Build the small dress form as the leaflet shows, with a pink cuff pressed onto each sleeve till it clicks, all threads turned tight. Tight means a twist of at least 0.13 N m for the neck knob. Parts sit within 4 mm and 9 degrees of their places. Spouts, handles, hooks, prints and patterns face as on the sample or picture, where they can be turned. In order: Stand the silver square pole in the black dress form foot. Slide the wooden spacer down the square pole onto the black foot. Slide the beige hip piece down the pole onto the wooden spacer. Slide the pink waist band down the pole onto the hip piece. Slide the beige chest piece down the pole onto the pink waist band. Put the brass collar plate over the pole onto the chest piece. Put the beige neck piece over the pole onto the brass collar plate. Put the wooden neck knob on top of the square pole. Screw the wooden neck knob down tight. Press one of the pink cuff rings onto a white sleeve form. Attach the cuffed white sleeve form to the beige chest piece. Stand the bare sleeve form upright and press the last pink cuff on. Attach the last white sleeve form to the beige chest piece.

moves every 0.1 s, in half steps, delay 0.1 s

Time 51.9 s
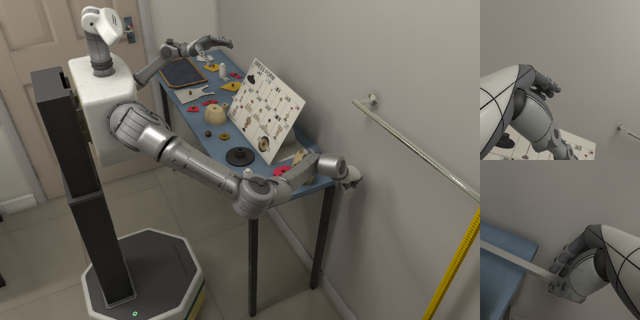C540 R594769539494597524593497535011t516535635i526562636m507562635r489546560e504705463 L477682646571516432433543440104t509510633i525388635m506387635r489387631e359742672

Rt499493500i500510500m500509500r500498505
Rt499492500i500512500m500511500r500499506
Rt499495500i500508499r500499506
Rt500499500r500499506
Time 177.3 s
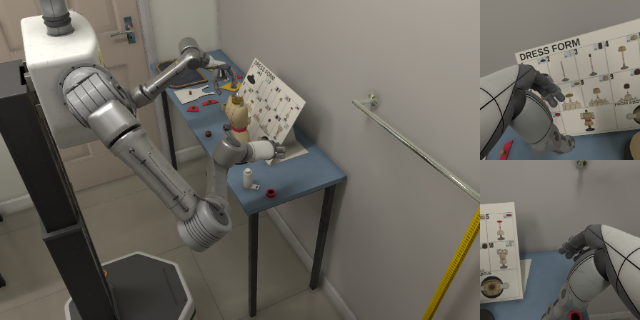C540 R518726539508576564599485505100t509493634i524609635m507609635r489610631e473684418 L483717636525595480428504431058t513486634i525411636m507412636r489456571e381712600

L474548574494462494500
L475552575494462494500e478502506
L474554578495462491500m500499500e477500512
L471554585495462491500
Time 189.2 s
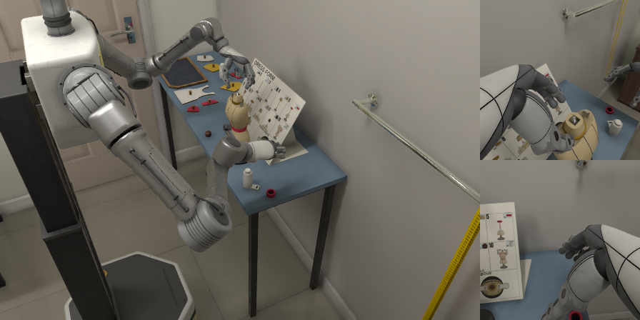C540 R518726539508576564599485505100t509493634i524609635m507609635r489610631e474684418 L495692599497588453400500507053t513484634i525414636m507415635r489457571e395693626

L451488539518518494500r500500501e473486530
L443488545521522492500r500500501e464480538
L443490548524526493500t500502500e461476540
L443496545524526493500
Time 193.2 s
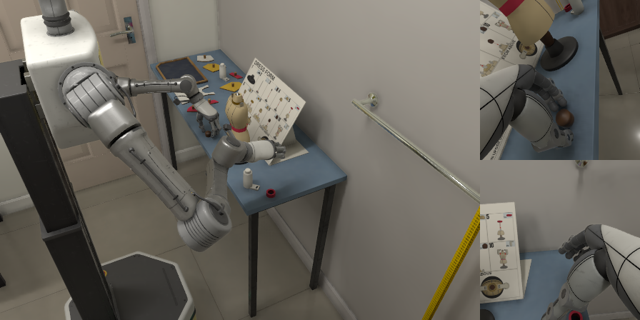C540 R517726539508576564599485505100t509493634i524609635m507609635r489610631e473684418 L462768628500600500416500554039t514477634i525422636m507422635r489457572e359703622

L497498499t500499500i500501500m500501500r499500500
Lt500499500i500502500m500501500r499500500
Lt500495500i500504500m500503500r500500498
Lt500499501i500502500m500502501r501500500
Lt500497500i500504500m500504500
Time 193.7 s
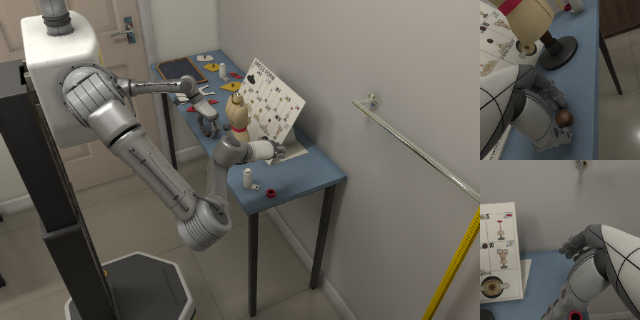C540 R517726539508576564599485505100t509493634i524609635m507609635r489610631e473684418 L461768628500600500416500554030t515472634i525427635m507425635r489457570e359703621

Lt500497500i500504500m500504500
Lt501496500i500505500m500505500
Li500505500m500504500
Lt500502500i500499500m500505500
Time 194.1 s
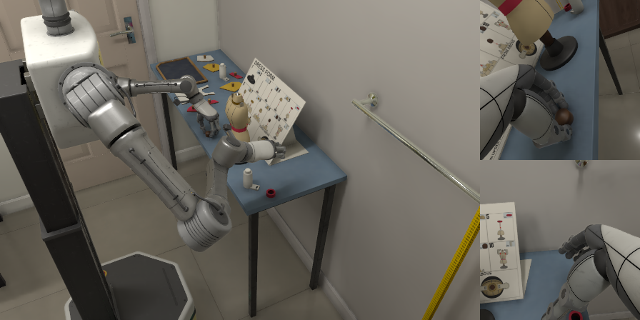C540 R517726539508576564599485505100t509493634i524609635m507609635r489610631e473684418 L461768628500600500416500554024t515470634i526430635m507429635r490457571e359703621

Li500499500m500505500
Lt500497500i500502500m500500499
Lt501489498i499506499m500501499r500500499
Lt501488498r500500497
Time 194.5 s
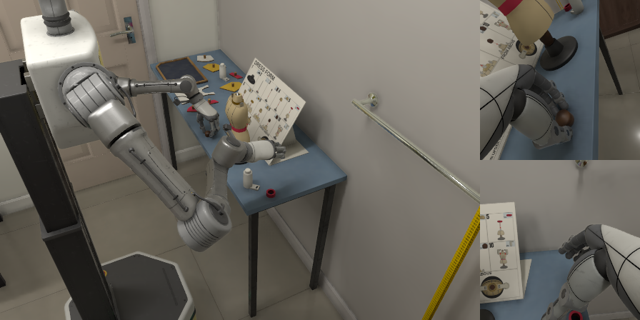C540 R517726539508576564599485505100t509493634i524609635m507609635r489610631e473684418 L461768628500600500416500554023t515471634i526431636m507432635r490457571e359703621

Lt501492498
Lt501492498i500505498m500504498r500500497
Lt501490497i499506498m500505498r500500497
Lt501490497r500500497
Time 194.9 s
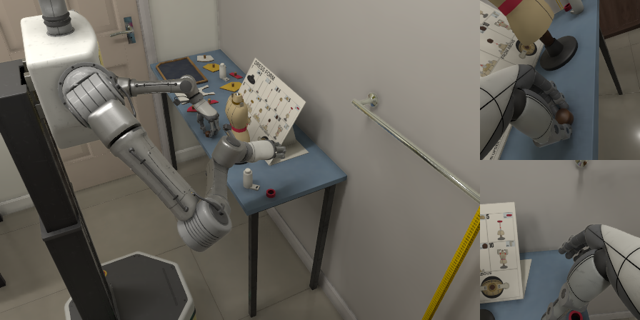C540 R517726539508576564599485505100t509493634i524609635m507609635r489610631e473684418 L461768628500600500416500554021t515469634i526431636m507432635r490457568e359703621

Lt501490498r500500497
L499496498t501489498r500499497
L499486498t501489498i499506499r500499497
L497474499t501488497
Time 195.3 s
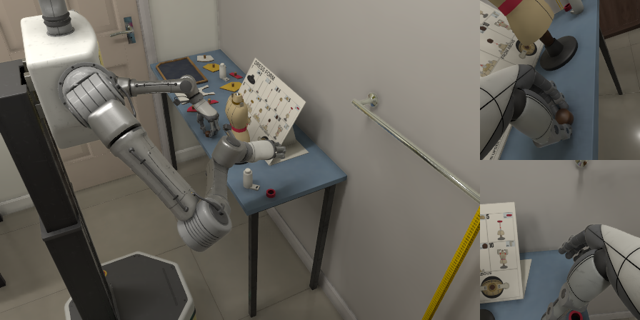C540 R517726539508576564599485505100t509493634i524609635m507609635r489610631e473684418 L461768628500600500416500554021t515469634i525432635m507432635r490456564e359703621

L497456499t501488497i499507498r499499498
L499438498t501488497
L502422496500496500500t501488497r500499499
L504412495500490500500t501486496i499508498m500505498r500499499
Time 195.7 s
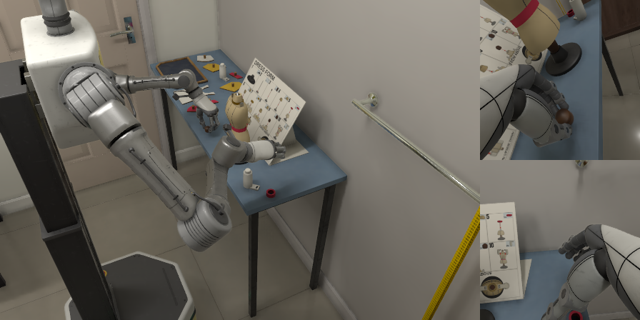C540 R517726539508576564599485505100t509493634i524609635m507609635r489610631e473684418 L461760628500600500416500554021t515469634i525432636m507432635r489455561e358701624

L505400492500486500500t501486496m500506498e499494510
L505392492500482500500t501486496
L506390490498482501500t501486496
L507388489498482501500t501486496
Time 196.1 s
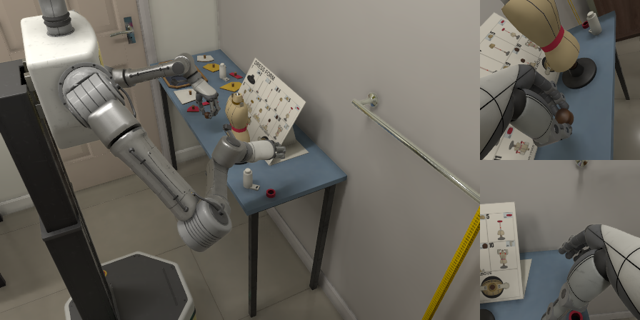C540 R517726539508576564599485505100t509493634i524609635m507609635r489610631e474684418 L463740627500600501411500546020t515469634i526432636m507432635r489454560e356699626

L512390486500480500500t501486496
L519394477500476500500t501487496e544496507
L529400466500474500500t501487496e562500498
L539408456498472501500t501486496
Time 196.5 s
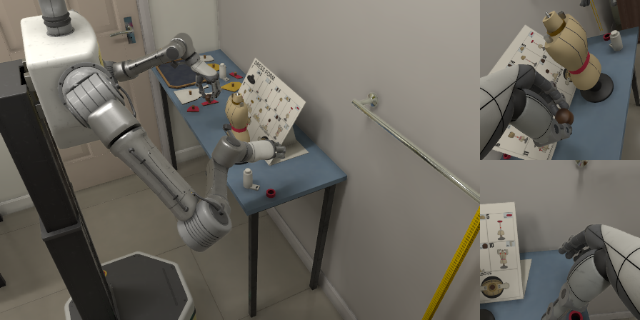C540 R517726539508576564599485505100t509493634i524609635m507609635r489610631e474684418 L465717624500600500405500532020t515469634i526432636m507432635r489454560e361697629

L549418445500470500500t501486496
L556432434500468500500t501486496
L562444428500466500500t501486496
L565452426500466500500t501486496
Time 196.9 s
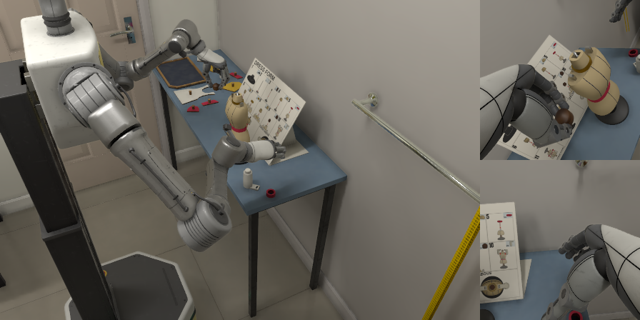C540 R518726539508576564599485505100t509493634i524609635m507609635r489610631e473684418 L476700614500600500401500510020t515469634i526432636m507432635r489454560e379697627

L562456428500466500500t501486496
L554458435500464500500t501486496
L542460449500462500500t501486496
L531464463500462500500t501486496
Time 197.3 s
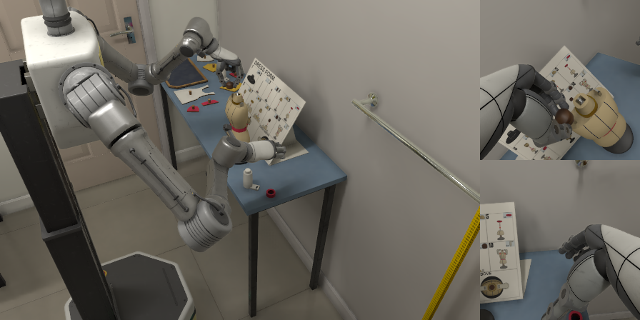C540 R518726539508576564599485505100t509493634i524609635m507609635r489610631e473684418 L490689598500600499402499480020t515469634i526432636m507432635r489454560e406695615

L520476474502466499500t501486496
L511492484502470499500t501486496
L503510493500482500500t501486496
L500522500t501486496m499505498
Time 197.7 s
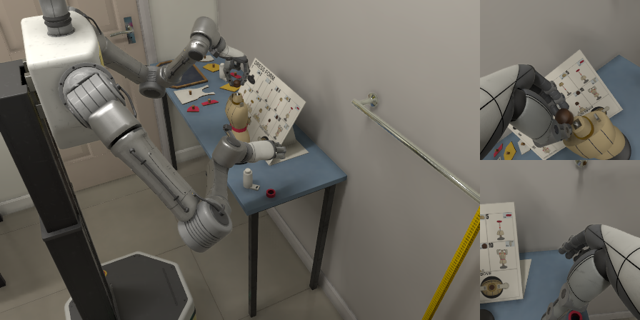C540 R518726538508576564599485505100t509493634i524609635m507609635r489610631e473684418 L495685593500600500409500459020t515469634i526432636m507432635r489454560e413694610

L497518502t501486496
Lt501486496
Lt500487496
Lt500487496
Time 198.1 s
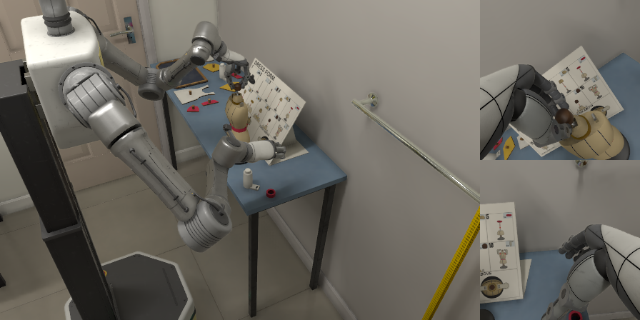C540 R518726539508576564599485505100t509493634i524609635m507609635r489610631e473684418 L495689593500600500410500457020t515469634i526432636m506432635r489454560e412696609

Lt500487496
Lt500487496
Lt500487496
L495500503t500487497
Lt500487497
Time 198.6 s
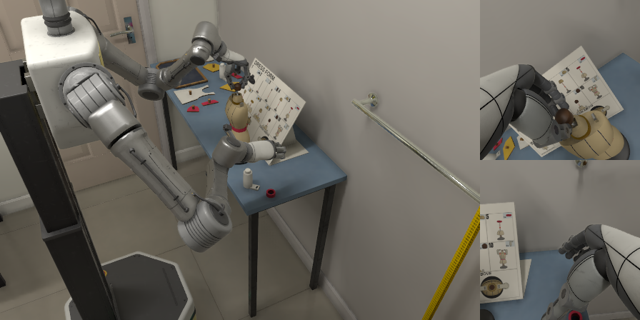C540 R518726539508576564599485505100t509493634i524609635m507609635r489610631e473684418 L495689593500600500410500457020t515469634i526432636m506432635r489454560e412696609

L496498500t500487497
Lt500487496
Lt500487496
Lt500487496e501488521
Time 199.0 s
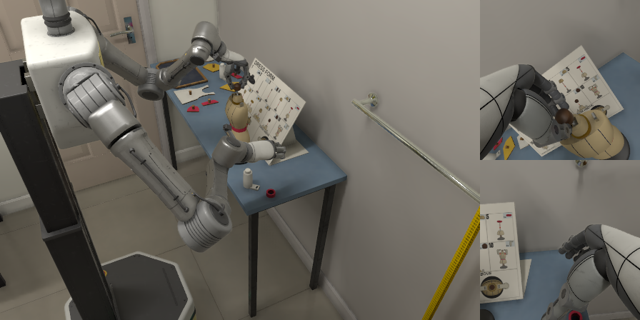C540 R518726539508576564599485505100t509493634i524609635m507609635r489610631e473684418 L495689593500600500410500457020t515469634i526432636m506433635r489454560e411696609

L498498501t500487496e498466559
Lt500487496i499509497e497442588
Lt500487497e496428595
Lt500487497e499420592
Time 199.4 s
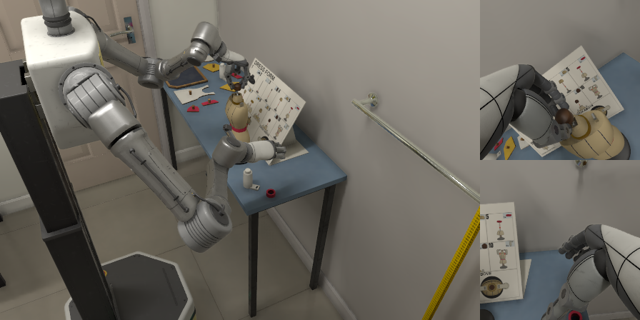C540 R518726538508576564599485505100t509493634i524609635m507609635r489610631e473684418 L495689593500600500410500457020t515469634i526432636m506433635r489454560e411690619

Lt500486497e500412586
Lt500486497i498508498e502406578
Lt500486497e504398570
Lt500486496e505406555
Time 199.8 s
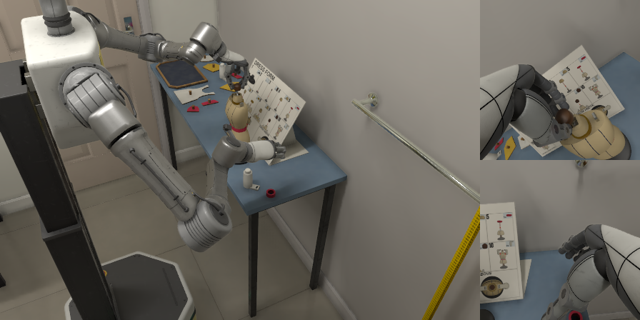C540 R518726539508576564599485505100t509493634i524609635m507609635r489610631e473684418 L495689593500600500410500457020t515469634i526432636m506433635r489454560e410672637

Lt500486496
Lt500486496
Lt500486496
L497498499t500486496
Lt499487496
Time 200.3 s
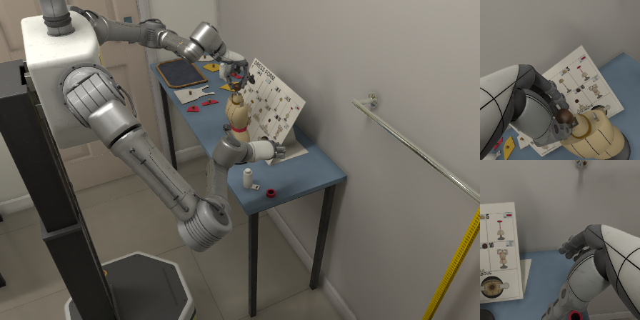C540 R518726539508576564599485505100t509493634i524609635m507609635r489610631e473684418 L495689593500600500410500457020t515469634i526432636m506433635r489454560e411660644

L497502499t500480494i498512496m500507498
L497508499t501476492i498514495m500509497
L499512498t501474491i498515495m500510496
L499512498502500499500t501474491m500510496
L497512499t501474491i497515495
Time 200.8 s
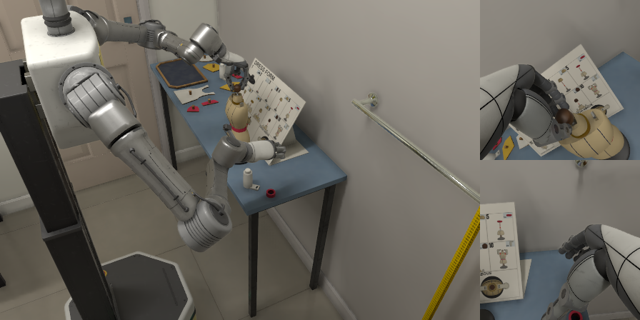C540 R518726539508576564599485505100t509493634i524609635m507609635r489610631e473684418 L495690593500600500410500457019t515468634i526433636m506433635r489454560e410661644

L497510499t501474491
L497506499t501474491
L497504499t501474491
L497502499t501474491
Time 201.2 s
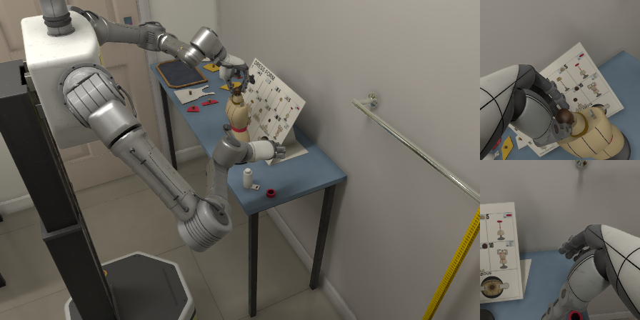C540 R518726539508576564599485505100t509493634i524609635m507609635r489610631e473684418 L495693593500600500410500457019t515468634i526433636m507434635r489454560e410662644

Lt501474491
Lt501474491
Lt501474491
Lt501474491
L497500499500502500500t501474491
L497500499500506500500t501474491e497492507
L497500499499520498500t501474491e488486514
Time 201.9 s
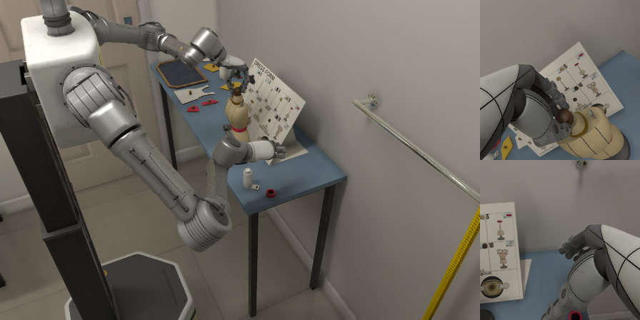C540 R518726539508576564599485505100t509493634i524609635m507609635r489610631e473684418 L495693593500600500409500458019t515468634i526432636m507433635r489454560e410662644

L498500501499538498500t501474491
L497502502500560500500t501474491
L497502502500584500500t501474491
L498502501498598501500t501475491
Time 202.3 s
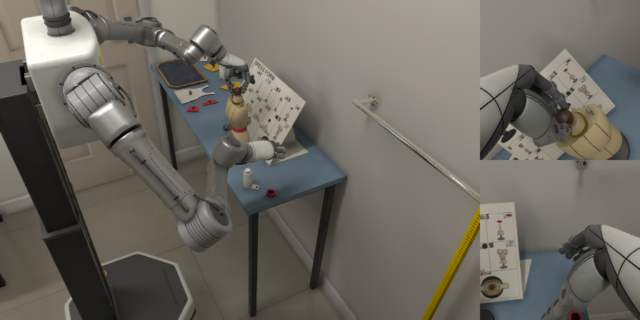C540 R518726539508576564599485505100t509493634i524609635m507609635r489610631e473684418 L495693593500600500402500483019t515468634i526432636m507433635r489454560e405658648

L499502503497602499500t501474491
L499502503497602499500t501474491
L499502503497602499500t501475491
L501502502497602499500t501475491
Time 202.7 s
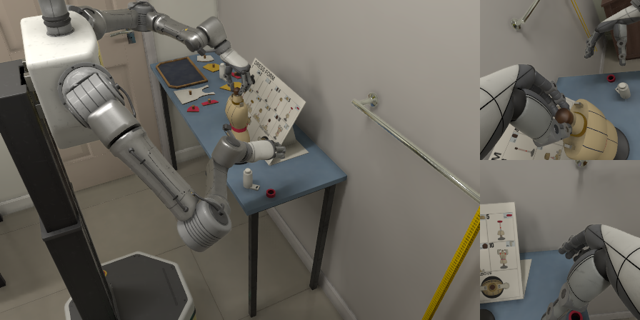C540 R517726539508576564599485505100t509493634i524609635m507609635r489610631e473684418 L495693593499600501415499552019t515468634i526432636m507433635r489454560e401645655

L500500500497604499500t501475491
L498500497498604501500t501475491
L498500497498604501500t501475491
L498500497498602501500t501475491
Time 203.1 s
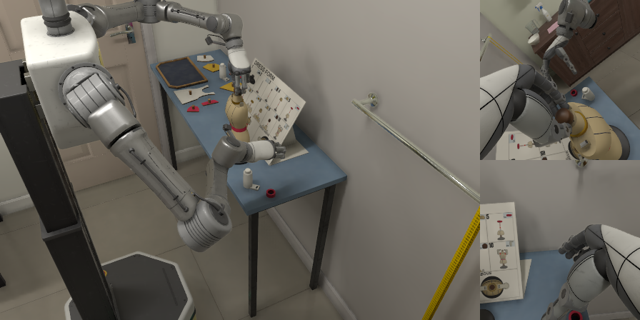C540 R517726539508576564599485505100t509493634i524609635m507609635r489610631e473684418 L495693593500600500473500596019t516468634i526432636m507433635r489454560e411638652

L498500497501604502500t500475491
L498500497501604502500t500475491
L498500497501604502500t500475491i497516494
L496500498501604502500t500475491e581466429
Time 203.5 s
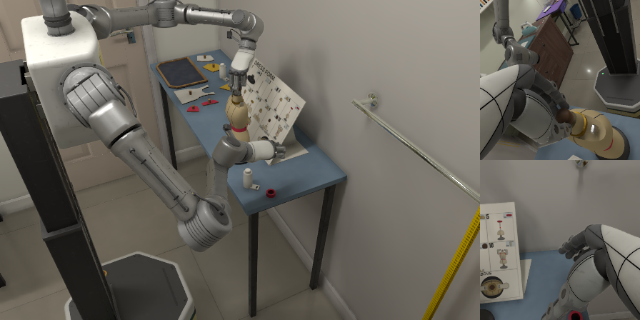C540 R518726539508576564599485505100t509493634i524609635m507609635r489610631e473684418 L495693593501600500545500589019t516468634i526432636m507433635r489454560e428638640

L496502498503604501500t500475491e574432433
L497500499503604501500t500475491e566412435
Re505496501 L497500499503604501500t500475492e560404432
L496500500501594502500t500475492e544422441
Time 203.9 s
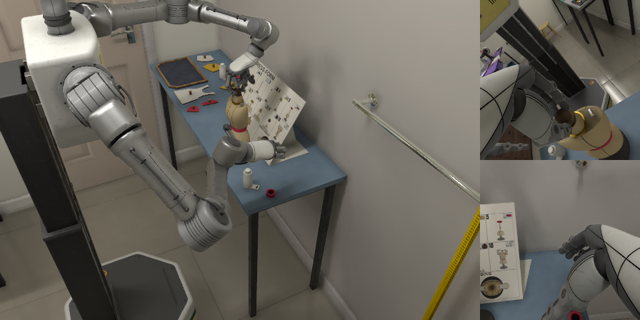C540 R518726539508576564599485505100t509493634i524609635m507609635r489610631e473684418 L495693592501600499594500535019t515468634i526433635m507434635r489454560e442626628

L497500502501574502500t500474492
L495500503501548502500t500474491i497515495
L495500503502524499500t500474491e503522498
Lt500474491e498538501
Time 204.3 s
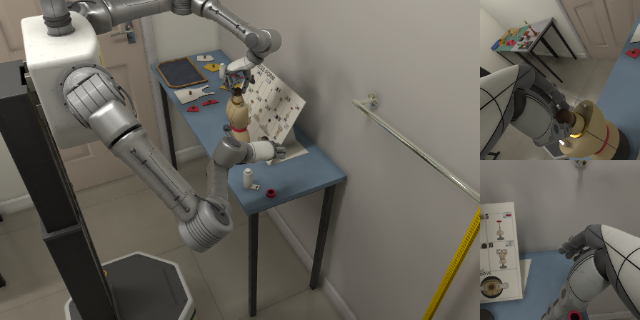C540 R518726538508576564599485505100t509493634i524609635m507609635r489610631e474684418 L495693592500600500598500481019t515468634i526433635m507434635r489454560e447616621

L497500502500502500500t500485496i498509497m500505498e500540500
L498500501500506500500t500499500i500501500m500501500
Lt500501500i500499500m500499500
L497500499500498500500
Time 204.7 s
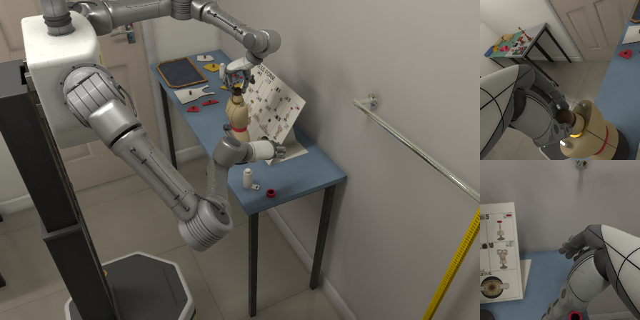C540 R518726539508576564599485505100t509493634i524609635m507609635r489610631e474684418 L495693593500600500597500476020t515469634i526432636m507433635r489454560e446621622

L497500499501484502500t500500499i500499500m500499500
L498500501500464500500t500501500m500499500
L498500501500442500500t499503500i500496500m500496500
L498500504500420500500t499504500m500496500e489506516
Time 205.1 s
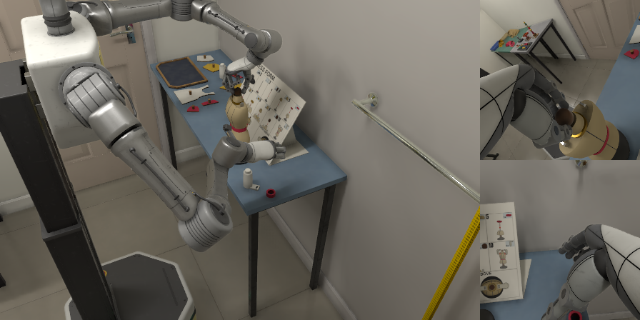C540 R518726538508576564599485505100t509493634i524609635m507609635r489610631e474684418 L496694592500600500600500494024t515471634i526430636m506431635r489454560e446623623

L498498504500406500500t500502500
L496498505499402498500t500499500r500501501
L495498503499400498500r500501504e457500556
R498498501502500499500 L495498503499400498500r500501506
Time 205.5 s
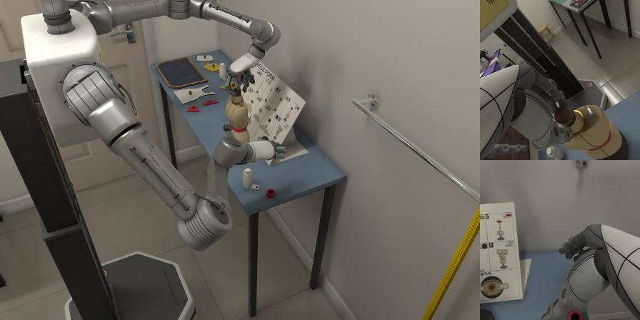C540 R518726538508576564599485505100t509493634i524609635m507609635r489610631e473683418 L496694593500600501587500550030t515474634i526427636m506428635r489454560e441623629

L497496502499400498500r500501506e438490565
R497496499500500500500 L497494502497400499500m500499500r500501506
L495498503497400499500r500501505e430484563
L495498503498400497500
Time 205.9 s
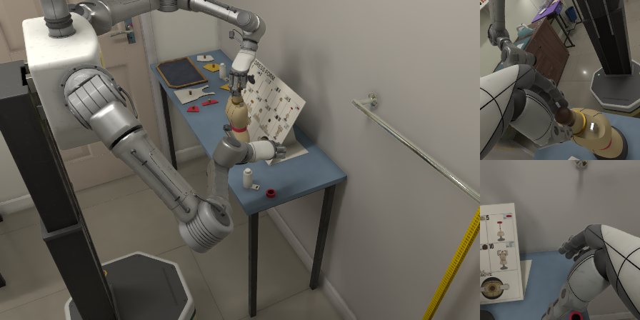C540 R518726539508576565599485505100t509493634i524609635m507609635r489610631e474685418 L496694593499600501532499595029t515472634i526427636m506427635r489456568e428621642

L494498501498402497500e432458545
L494500501499406498500
L497498499501414497500
L496496498501424497500
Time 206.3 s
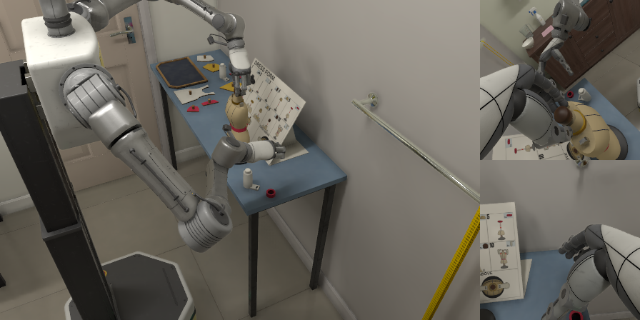C540 R517726539508576565599485505100t509493634i524609635m507609635r489610631e474685418 L495694594499600501455499589030t515472634i526426636m507427635r489456571e413608652

L495496496498436497500e477482512
L492498495498440497500
R498498501 L491502496499432498500
L493500497501418497500
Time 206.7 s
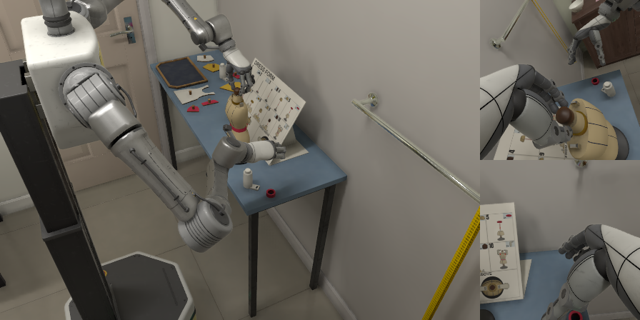C540 R518726538508576565599485505100t509493634i524609635m507609635r489610631e474684418 L495693593499600500422499562030t515472634i526426636m507427635r489456571e409607654

L496498498501408497500
L498498497501402497500
L499498494501400497500e542554477
L499496494503400498500
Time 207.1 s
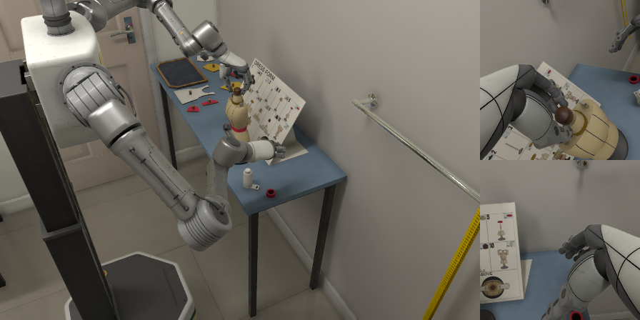C540 R517726539508576565599485505100t509493634i524609635m507609635r489610631e474684418 L495694593499600499400499493030t515472634i526426636m506427635r489456571e409626654

L500496496503400498500
L498496497503400501500e578532444
L496498498503412501500
L495496496504430500500e559512451
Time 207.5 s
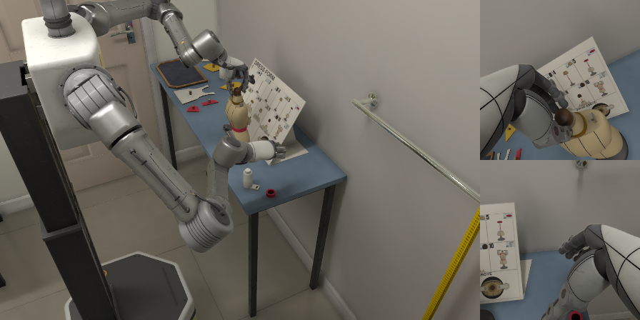C540 R518726539508576565599485505100t509493634i524609635m507609635r489610631e474684418 L495694593500600498424499435030t515472634i526426636m506427635r489456571e420632648

L495498496503452501500e544494464
L497496499503474501500e529482478
L497498499503488501500
hold
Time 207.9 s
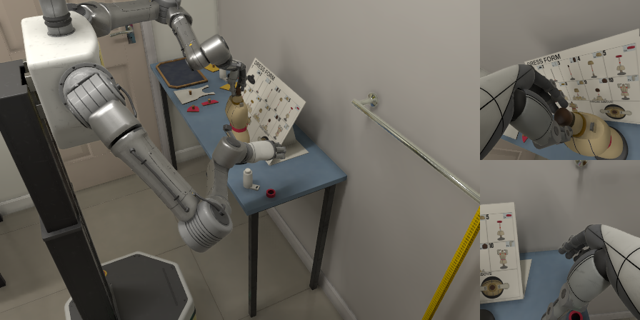C540 R518726539508576565599485505100t509493634i524609635m507609635r489610631e474684418 L495694593501600499453500412030t515472634i526426636m506427635r489456571e429631641

hold
hold
L497498502e501484502
Lt500498500i499504499m500501500e503480501
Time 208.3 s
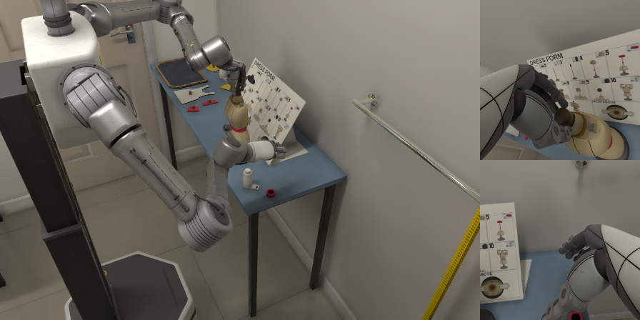C540 R518726539508576565599485505100t509493634i524609635m507609635r489610631e474684418 L495694592500600500455500411030t515472634i526426636m507427635r489456571e430630640

L497496502t501495500i499507499m500505500
Lt501495500i500506500
Lt500501500i500499500m500505500
Lt500501500i500499500m500505500
